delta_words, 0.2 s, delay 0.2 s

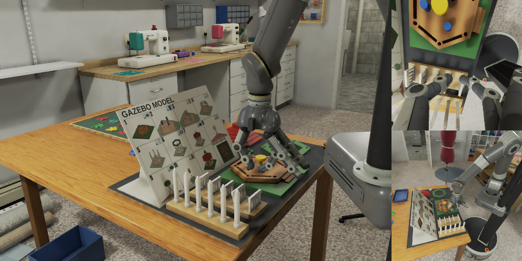R 159 405 857, -1 100 1, 87 1 -50, 14, tips 0 -22 175, 30 123 159, 0 16 177, -30 122 160. Base. Camera 527, -1 33 94, 100 4 0

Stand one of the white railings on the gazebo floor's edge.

R left 15 down 5 near 62 cw 8 open 3t500500501i500500499m500504501r500503498 B500500500
